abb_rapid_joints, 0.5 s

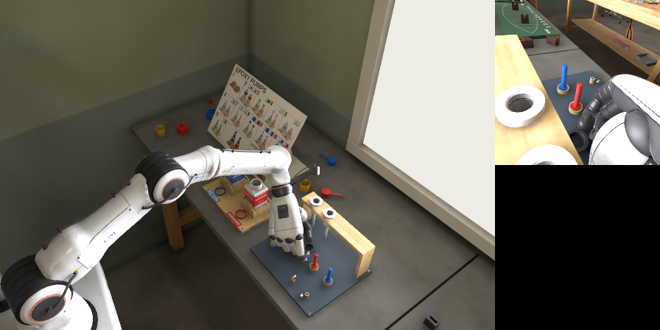R joints -13 64 57 -71 97 135, 773 -20 832, 35 -27 -90, -61 -79 0, 22, tips 24 36 155, 24 97 157, 9 62 105, -14 57 94, -30 56 85. Torso joints 525. Base. Camera 241 -658 1942, 33 65 -68, 89 -46 -1
MoveAbsJ [-13.5,64.0,56.8,-70.8,97.3,135.4], vmax, fine, tool0;
g_MoveTo 22.4;
Set_thumb [23.5,35.7,155.1];
Set_index [23.7,96.8,156.6];
Set_middle [9.1,61.9,105.4];
Set_ring [-14.2,57.2,93.7];
Set_little [-30.4,55.5,84.6];
Set_torso [525.3];
Set_base [0.0,0.0,0.0];

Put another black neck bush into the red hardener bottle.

g_MoveTo 15.7;
Set_thumb [24.3,38.1,154.2];
Set_index [24.4,92.0,155.8];
Set_middle [9.2,61.9,105.5];
Set_ring [-14.1,56.8,93.8];
Set_little [-30.1,55.5,85.1];
